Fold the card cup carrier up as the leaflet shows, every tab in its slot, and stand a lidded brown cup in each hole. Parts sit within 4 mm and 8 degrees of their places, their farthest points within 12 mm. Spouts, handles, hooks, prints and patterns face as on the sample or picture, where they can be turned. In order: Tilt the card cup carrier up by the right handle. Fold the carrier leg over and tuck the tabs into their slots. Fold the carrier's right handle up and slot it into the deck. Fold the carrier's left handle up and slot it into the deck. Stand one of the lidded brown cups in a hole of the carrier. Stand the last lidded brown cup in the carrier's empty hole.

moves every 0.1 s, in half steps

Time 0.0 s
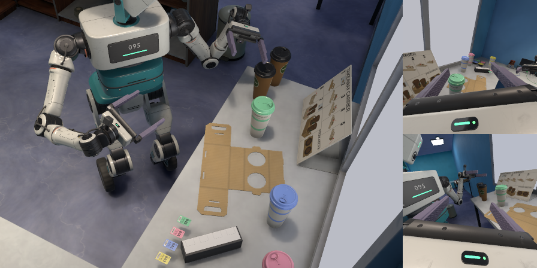C550 R468769506565507575569535437128e372796500 L561757565511507401406467487128e525822640

hold
R500496500 L500496500
R500484500e500484500 L500484500e500484500
R500466500e500466500 L500466500e500466500
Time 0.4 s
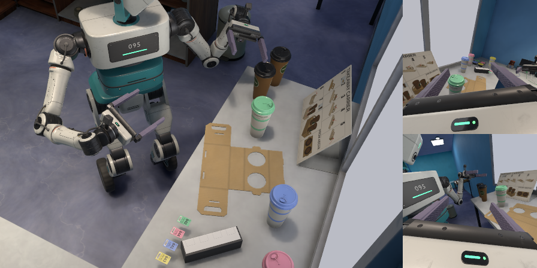C550 R468766506565507575569535437128e372794500 L561755565511507401407467487128e526820641

R500454500e501456498 L500454500e504454501
R500450500e501454498 L500450500e509452502
R500452500e501456498 L500452500e506454502
R500456500e500458500 L500456500e502458501
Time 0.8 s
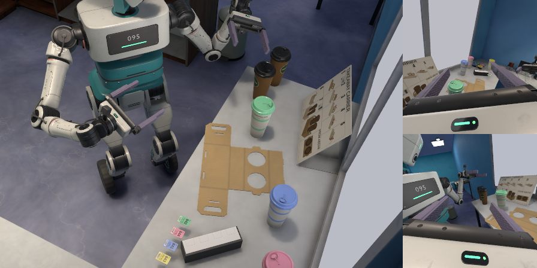C550 R468756506565507575569535437128e372784499 L561744565511507401406467487128e527810641

R500460500e500460500 L500460500e498460499
R500462500e500460500 L500462500e497462497
R500462500e499460502 L500462500e496462499
R500470500e497464503 L500470500e488466498
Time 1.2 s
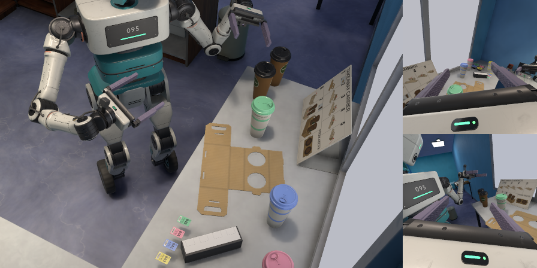C550 R468747506565507575569535437128e372776499 L561735565511507401406467487128e527801641

R500484500e497476503 L500484500e487480497
hold
hold
hold
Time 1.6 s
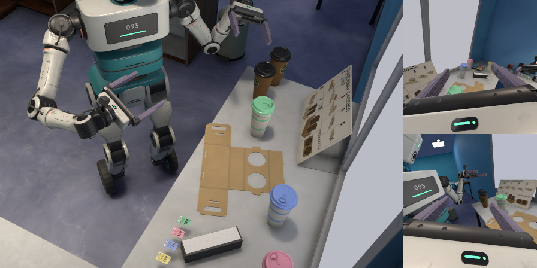C550 R468746506565507575569535437128e372773500 L561734565511507401406467487128e525799640

hold
hold
B502500497
B506500489
B512500479
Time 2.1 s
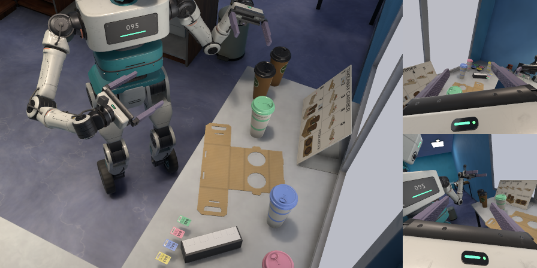C550 R467746505566507574568535436128e371773500 L561734563510507401406467489128e526799638

B518499469
B523499460
R498500499 L498500496 B527499451
B532499443
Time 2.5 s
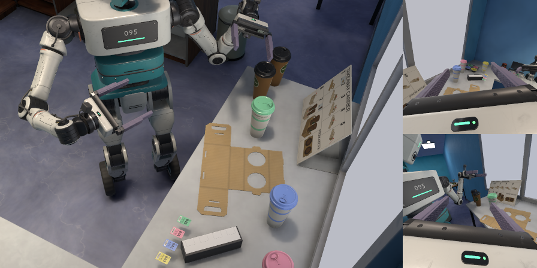C550 R459746493575507566560535428128e363773499 L559734539498507400406467500128e533799618

R498500499 B536498436
L500500497 B539497431
B541497427
B543497423
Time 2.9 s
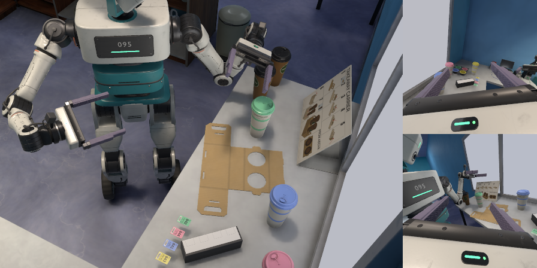C550 R441746473587507549544535417128e348773499 L548734498477507403408467519128e540799581

B545497420
L498500499 B545497420
B545497420
R499500502 B544496422
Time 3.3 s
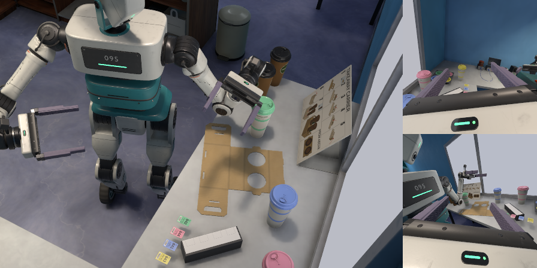C550 R416746456596507527523535409128e332773504 L526734454455507411415467541128e538799537

B542496425
B539497429
B536498434
B533499441
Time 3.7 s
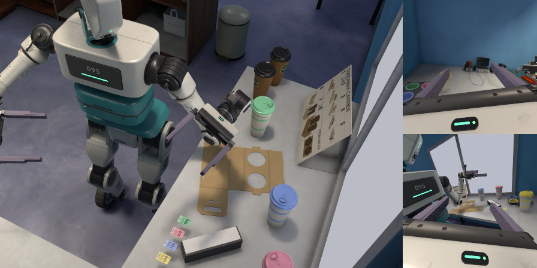C550 R390746447600507505503535406128e319773512 L497734421436507423426467558128e526799499

L502500501 B529499449
B525499457
L503498503 B520499465
B514500475
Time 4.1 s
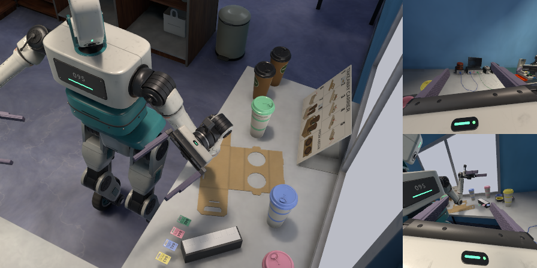C550 R373746443599507492490535407128e311773517 L475734403427507433434467568128e515799477

R503498500 B508500485
R506498500 L506500502
L503500503 B500500503
R502500501 B500500510
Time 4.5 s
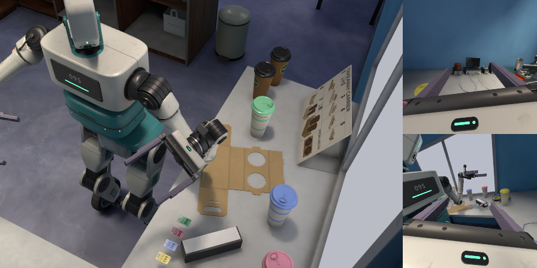C550 R370746443599507489488535407128e310773518 L472734400425507434436467569128e513799473

B500500516
B500500523
L502500501 B500500529
B500500535
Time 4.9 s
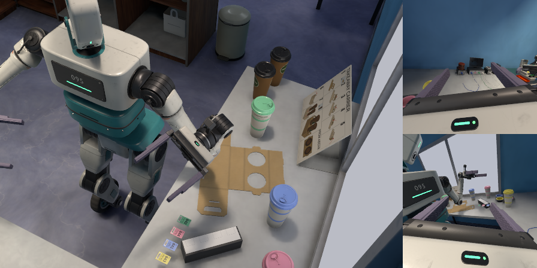C550 R376746439600507496494535407128e311773510 L480734404430507429432467565128e517799479

R501500498 B500500541
L501500498 B500500547
L503500500 B500500552
B500500557
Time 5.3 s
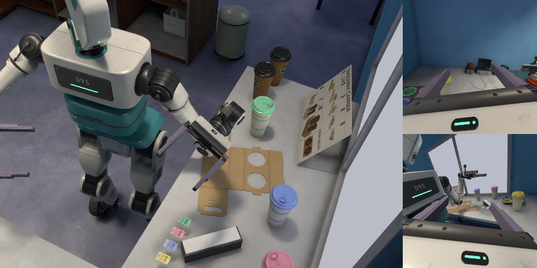C550 R389746433599507510507535407128e315773494 L497734412440507420423467555128e523799492

B500500561
B500500566
B500500570
B500500573
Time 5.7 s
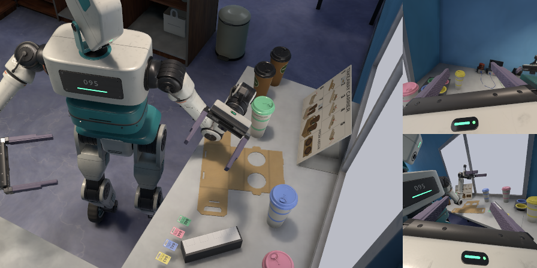C550 R409746427595507530525535410128e324773472 L519734428457507410414467539128e528799511

B500500576
B500500579
R503500500500500500500 B500500581
B500500583
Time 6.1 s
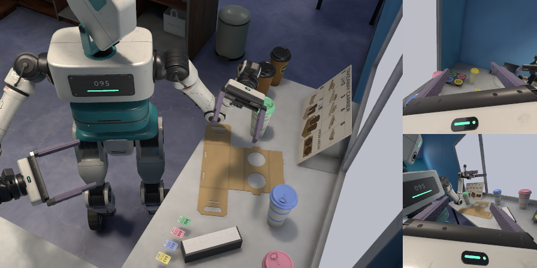C550 R433746425585507551546535419128e340773449 L540734452480507402407467517128e529799535

R500500500 B500500584
B500500584
B500500584
B500500584
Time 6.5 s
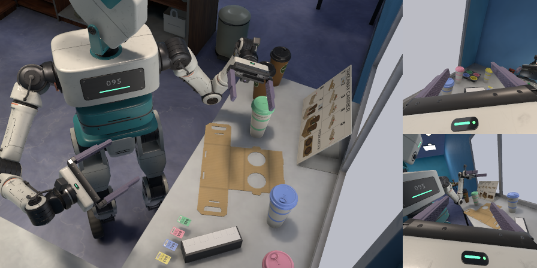C550 R459746430569507572566535433128e363772429 L555734483505507400406467493128e524799560

B500500584
B500500582
B500500580
B500500577
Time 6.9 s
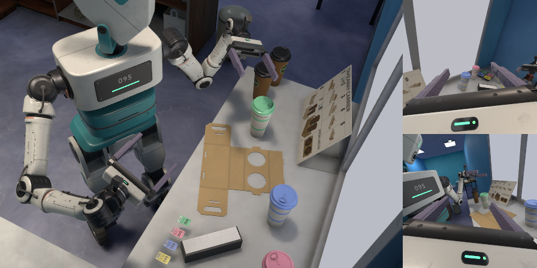C550 R483746440549507587580535452128e390772416 L563734516530507405411467470128e513799583

B500500575
B500500572
B500500568
B500500563
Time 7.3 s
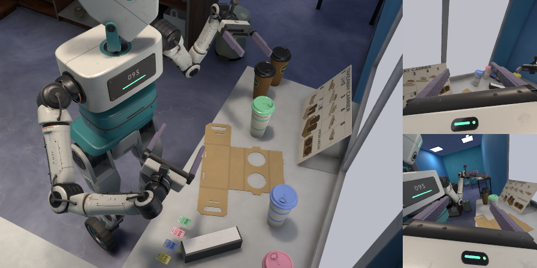C550 R501746454529507595589535470128e415772410 L562734546550507414419467451128e499799600

B500500559
B500500555
B500500549
R498500499 B500500543
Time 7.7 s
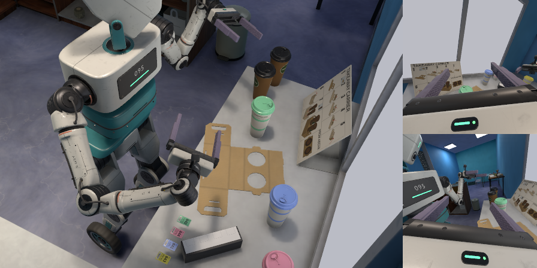C550 R512746468513507599593535486128e435772409 L557734568564507423429467438128e486799611

B500500538
B500500532
L501500498 B500500526
B500500519
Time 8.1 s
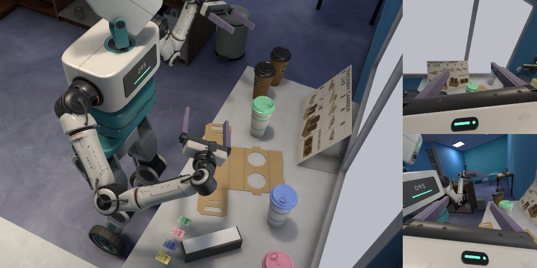C550 R518746476503507600593535495128e447773410 L552734581571507430435467431128e477799616

B500500513
R500500497 L500500497 B500500507
hold
hold
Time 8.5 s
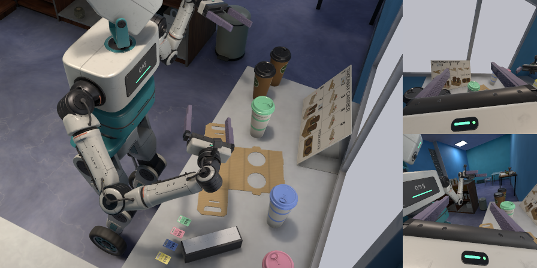C550 R519746478500507600594535497128e450772411 L551734583573507432437467430128e475799617

hold
hold
R501512496493500499500 L499504492487502510462
R502524488484500497500 L498506480474502522500
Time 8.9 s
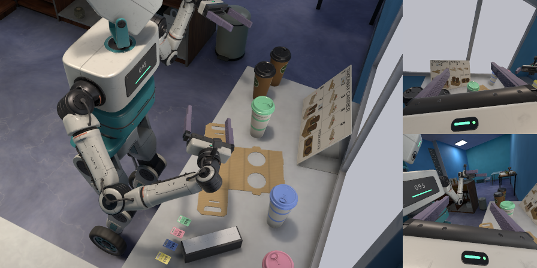C550 R519747478501509600594535496128e450772411 L551735583572507431438463431128e474799617

R504532480480500496500 L498508472462504533500
R505536475475498495500 L496510468455506538500
R506540474471498497500 L495514465451506543500
R506542474470498496500 L495516462449506546500
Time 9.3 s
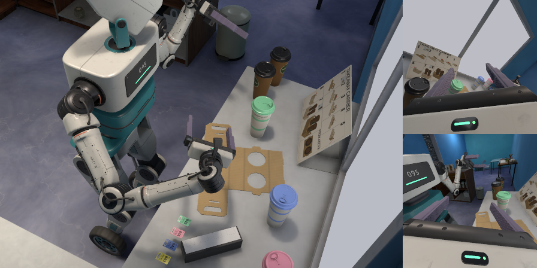C550 R520755473500526597595531491128e451767408 L550737576568503427452427451090e471801614

R506542471470498496500 L495516462447508547500
R507540470470498496500 L494516461450510547500
R507540470470498496500 L495516462452510548500
R506538468470498496500 L497516463452510551500
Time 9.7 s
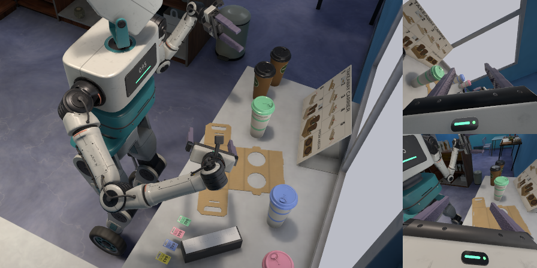C550 R521764467500547588596525487128e453762406 L549740567563498422481403487090e466804608

R507538467470498496500 L497518463452512551500
R507538467470498496500 L495518462455512551500e482510475
R507540467470498496500 L495518462456512552500
R507540467470496496500 L494516461456514552500
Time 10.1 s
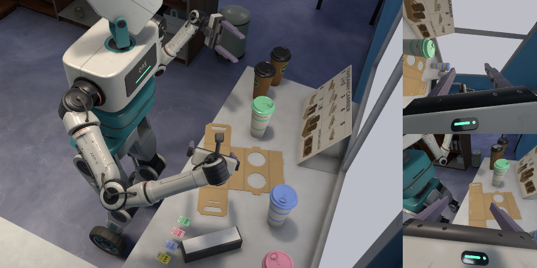C550 R523772459500566575597519483128e453758405 L548744559558494419520404522090e462806603

R506538468470496496500 L492516460456516552500
R506540468471496497500 L492514460458516553500
R506540468471496497500e502480494 L494512461459516555500
R506542468470496498500e499474492 L494512464461516556500
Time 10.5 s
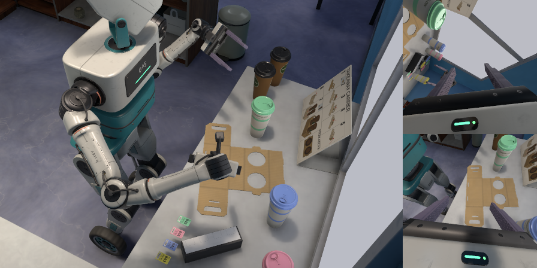C550 R524781452500580559598512483128e454754404 L547747550551488415558432544090e458807600

R506542468469496497500e504480495 L495512465462518554500
R506544471469496497500e503492500 L497512463462520554500
R506546474471496497500e504496501 L498510465464520556500
R505548475471496497500 L500508466465520557500
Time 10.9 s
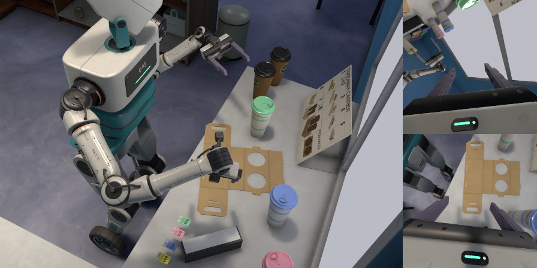C550 R525791446500592540599507484128e455751404 L546750542545484412585476548090e457807598

R502550476470496498500 L500506466467522558500e508502496
R502550478470494498500 L501502467467522558500e511502496
R503554481472494500500 L501500467468522557500e513502500
R501556483472496500500 L502500470471522557500e516502503
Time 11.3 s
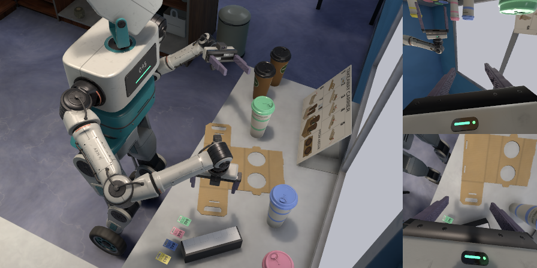C550 R526802441500598518599502487128e456752405 L546751535538479410591526532090e459807598

R502550486474496499500 L503498474475522552500
R501542490479496500500 L502498478478518542500
R501532493484498500500 L503498484486512530500
R501520496490498499500 L501498490492508519500
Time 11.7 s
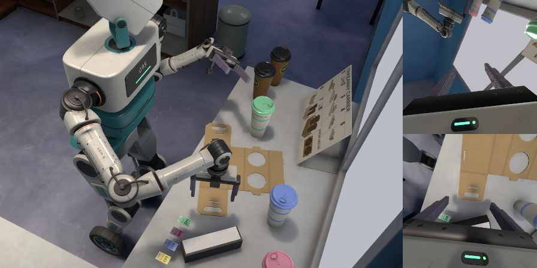C550 R526811439500600502599500489128e458754407 L547750530533476409580558514090e462808598

R500510500 L501498496495504509500
L500500500
R500500500 L500500500500500500500
hold
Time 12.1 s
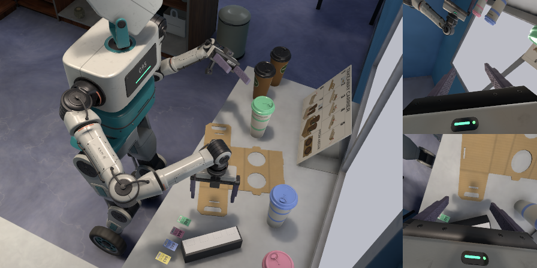C550 R526813439500600500600500490128e458754407 L547750529532475409578562511090e462808598

hold
R503518503
R506536508
R505554509500498500500
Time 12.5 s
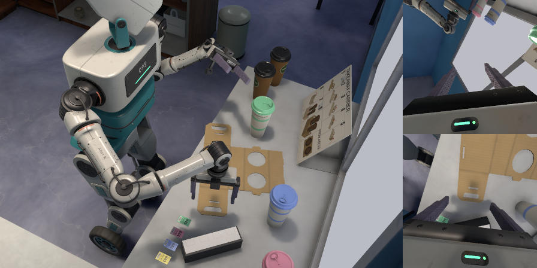C550 R527817439500600500600500490128e459756408 L547750529532476409578561511090e463808599

R503562505
R502566501
R500560503
R502546501498500499500
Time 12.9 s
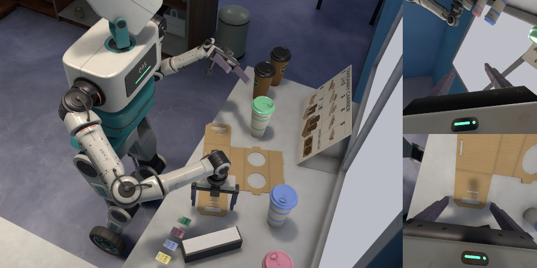C550 R527830440500600500600500491128e458761410 L547750529532476409578561511090e463808599

R500532500
R498518499
R500510500
hold
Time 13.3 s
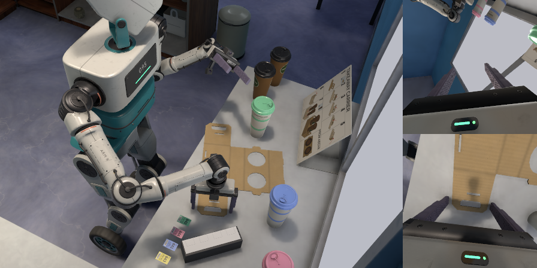C550 R527835440500600500600500491128e458763411 L547750529532476409578561511090e463808599

hold
R500502500500500500476
hold
hold
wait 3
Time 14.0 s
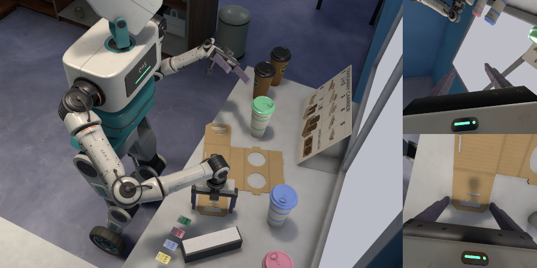C550 R527835440500600500600500491116e458763411 L547750529532476409578561511090e463808599

hold
hold
R500500500501500498500
R499488502507500495500 L500500503
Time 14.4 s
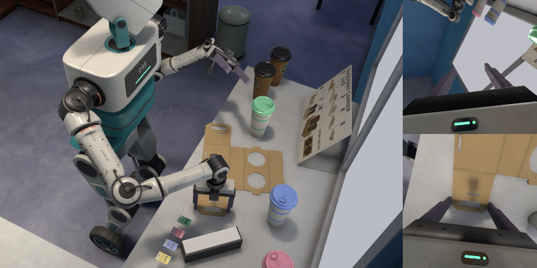C550 R527835440501600501600499491111e458763411 L547750529532475409578561511090e463808599

R496474505511498491490 L500500506
R496464505511498483500 L501502508
R496460505511496475500 L502502507500498500500
R495458503509494471500 L500500506
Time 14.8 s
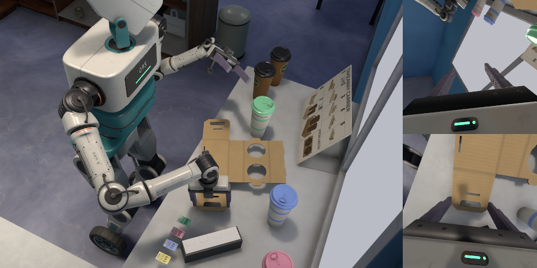C550 R526827441516598508599485493111e449762405 L547750531533475409578561512090e462807599

R495458503506494468500
R497460503503494466500
R499460502500492466500
R499460502500490466500
